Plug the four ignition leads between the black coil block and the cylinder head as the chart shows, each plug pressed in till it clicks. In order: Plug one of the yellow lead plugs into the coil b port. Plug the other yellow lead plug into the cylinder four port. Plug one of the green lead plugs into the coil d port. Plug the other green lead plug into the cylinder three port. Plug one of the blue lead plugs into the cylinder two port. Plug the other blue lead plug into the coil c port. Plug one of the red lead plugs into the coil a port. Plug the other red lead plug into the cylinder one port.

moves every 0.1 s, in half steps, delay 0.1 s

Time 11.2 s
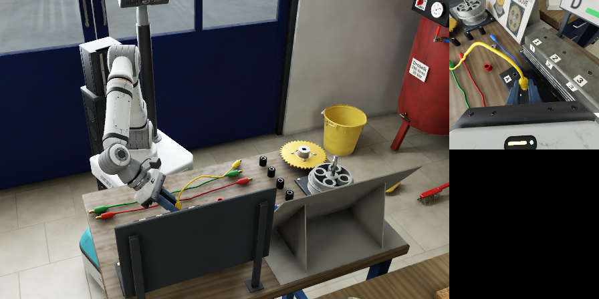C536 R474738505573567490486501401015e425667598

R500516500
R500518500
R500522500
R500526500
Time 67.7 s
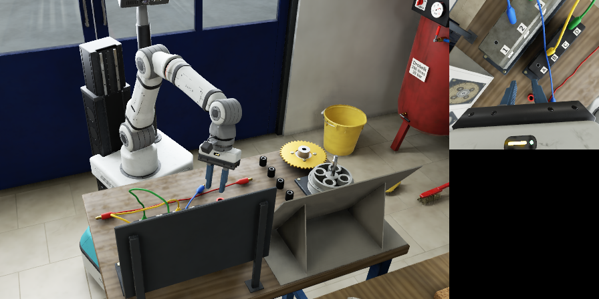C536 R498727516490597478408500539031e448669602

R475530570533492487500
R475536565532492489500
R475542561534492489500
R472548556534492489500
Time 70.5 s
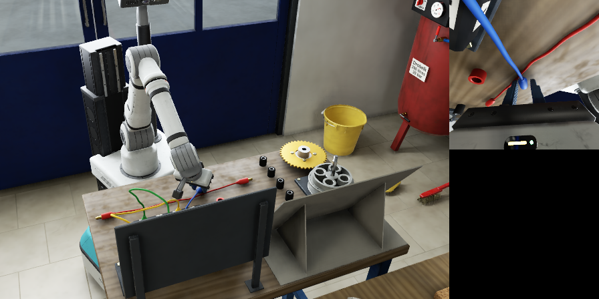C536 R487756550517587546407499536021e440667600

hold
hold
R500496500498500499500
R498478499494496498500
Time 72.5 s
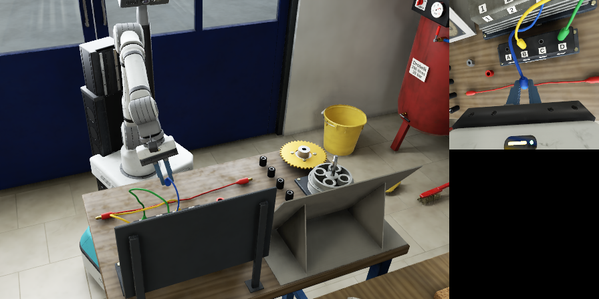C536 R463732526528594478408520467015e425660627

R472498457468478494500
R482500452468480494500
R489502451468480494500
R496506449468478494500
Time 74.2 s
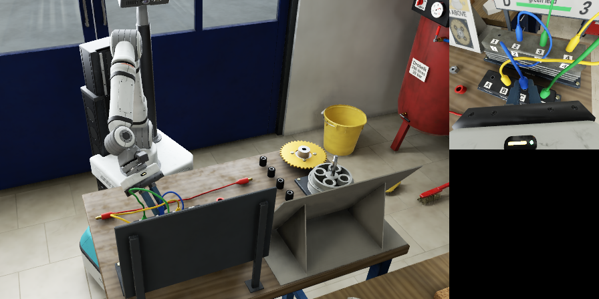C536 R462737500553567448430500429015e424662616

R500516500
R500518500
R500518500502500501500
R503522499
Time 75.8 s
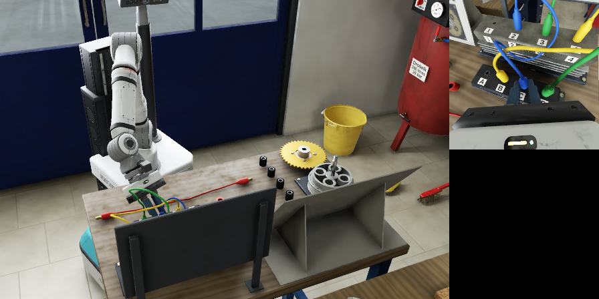C536 R462744500549572451430500429015e425662612

R503502499497498497500
R503498499499498497500
hold
R503496499
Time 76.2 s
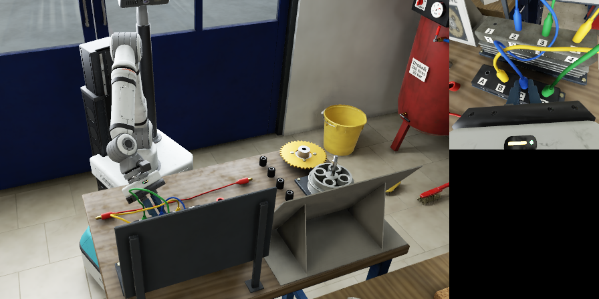C536 R462744500551571451430500428015e425662613

R503496499498500499500
hold
hold
R500500500500500500500
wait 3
R500500500500500500516
hold
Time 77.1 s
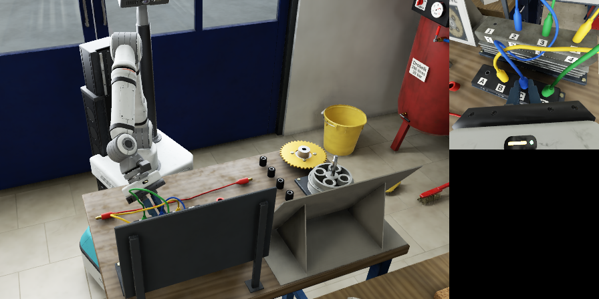C536 R462744500551570450430500428015e425662613

hold
hold
hold
R496496505
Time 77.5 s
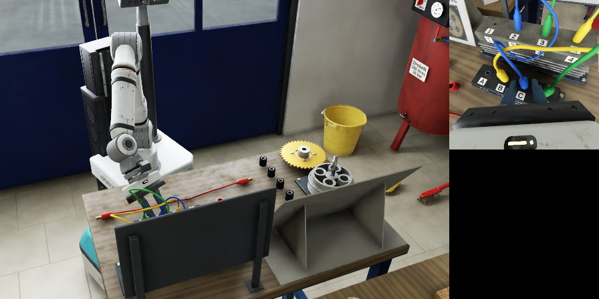C536 R462744500551570450430500428031e425662613

R491492512
R483488521503498503500
R476486529509494510500
R472486534515490516500
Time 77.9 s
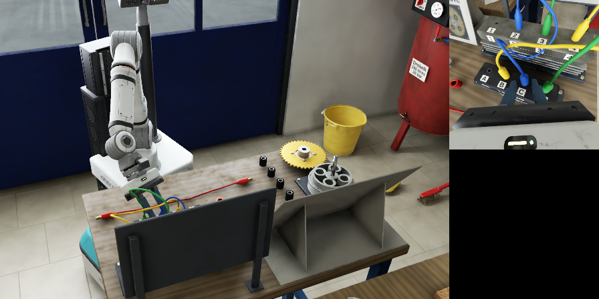C536 R460742503550571451431500428031e424662615

R473486537521486523500
R473488537522484526500
R471488536522484528500
R472488534520484527500
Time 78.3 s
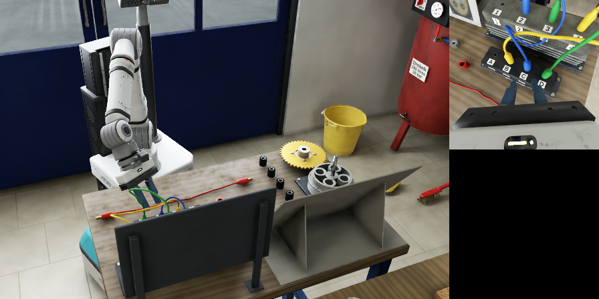C536 R454739510543584466438500422031e424661618

R472486534520482527500
R470486534517482528500
R467486530517480528500
R466486528517480528500
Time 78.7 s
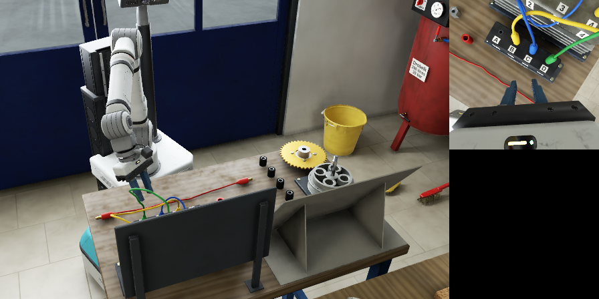C536 R448736518528595483448500414031e424661618

R464486522515480529500
R461484519513478528500
R459486518511478528500
R457490511509476527500
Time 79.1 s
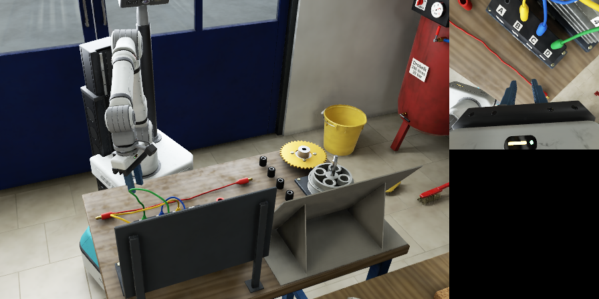C536 R440733523509600496462500407031e425662617

R456492509508476529500
R455504500508476529500
R457514494506476528500
R466526489503474527500
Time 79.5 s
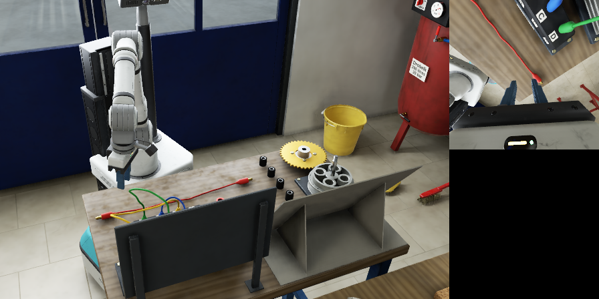C536 R430732525489599502479500402031e425662615

R475534486501472526500
R482540485501472526500
R487542482501474526500
R493538485499472525500
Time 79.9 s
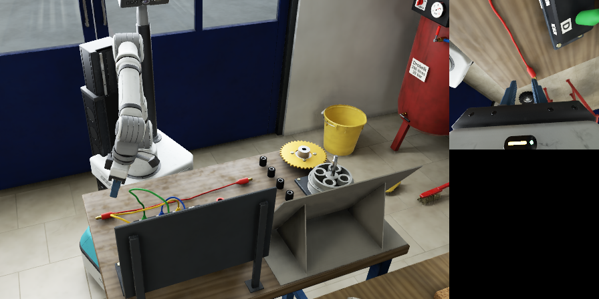C536 R424739522469595500500500400031e427663611

R497534486498472523500
R499526491495476518500
R500516494495480513500
R501506498497488507500
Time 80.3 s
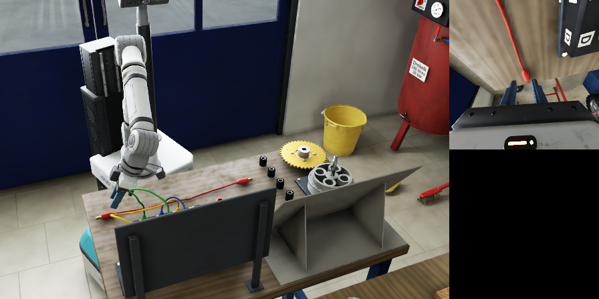C536 R423746519455589491519500402031e429663609

R500502500499496504500
hold
hold
R485502494498492512500
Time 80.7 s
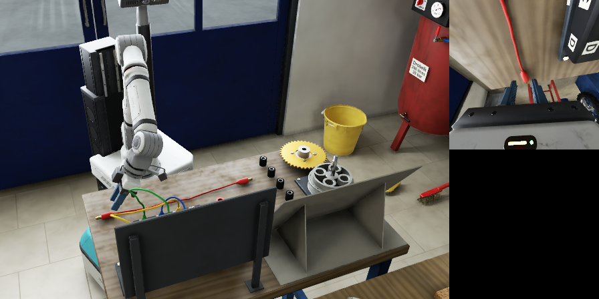C536 R423747519452587487525500403031e429663610

R468508488495484524500
R468524490492480527500
R478536491491480524500
R489538496494488515500
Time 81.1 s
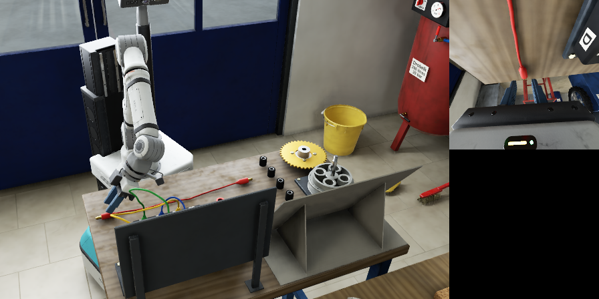C536 R418750517442579480534500406031e429663610

R496532499498496506500
R498522499
R500514500
hold
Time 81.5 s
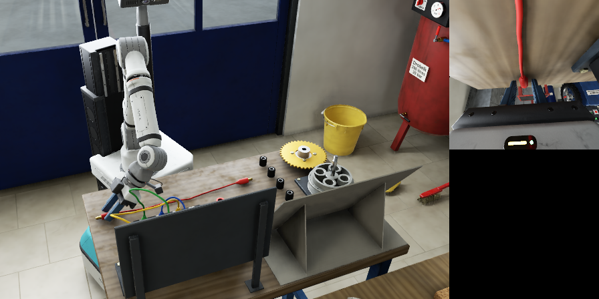C536 R416757516438574474539501408031e431664607

hold
R500502500500500500469
hold
hold
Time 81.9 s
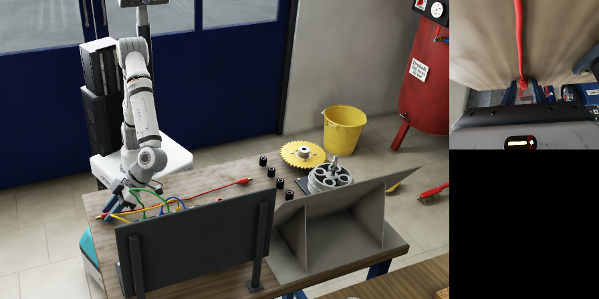C536 R416757516438574474539501408031e431664607

hold
R501502498
hold
R500498500499500497500
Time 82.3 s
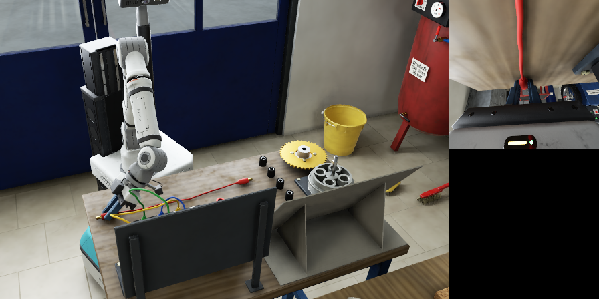C536 R416757517438574474539501408015e431664607

R504478501499502491500
R511454504501506485500
R524438509502508477500
R537432514503510469500
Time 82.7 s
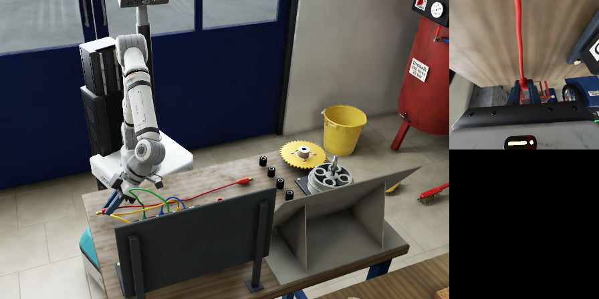C536 R418751517443579476536498407015e429663610

R546436520504512463500
R550444521504510461500
R550452519504510461500
R550456521506510462500
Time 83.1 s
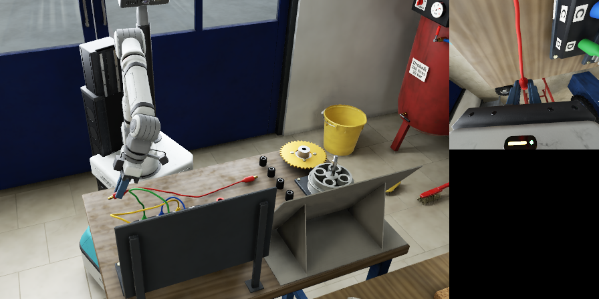C536 R427739521462590481529492405015e427661619

R547462522505510464500
R545466522504510463500
R543466521504512463500
R539468521504514463500
